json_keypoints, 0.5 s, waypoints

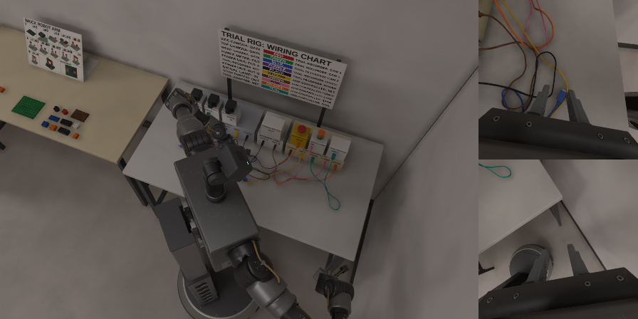R 391 -342 212, 34 16 -93, 42 -91 0, 36. L 309 327 90, 32 -44 -84, -82 -58 -1, 34. Base. Camera -69 -499 1874, 18 44 -88, 92 -40 -1
{"right": {"points": [350.4, -360.8, 322.8, 379.5, -316.6, 211.5, 402.9, -367.3, 211.5]}, "left": {"points": [271.3, 379.4, 190.7, 287.5, 311.4, 89.6, 331.3, 342.5, 89.9]}, "base": [0.0, 0.0, 0.000]}

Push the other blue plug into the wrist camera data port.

{"right": {"points": [350.6, -360.9, 322.7, 379.7, -316.7, 211.4, 403.1, -367.4, 211.4]}, "left": {"points": [270.5, 373.8, 161.8, 272.6, 308.2, 57.9, 321.1, 331.5, 58.0]}}
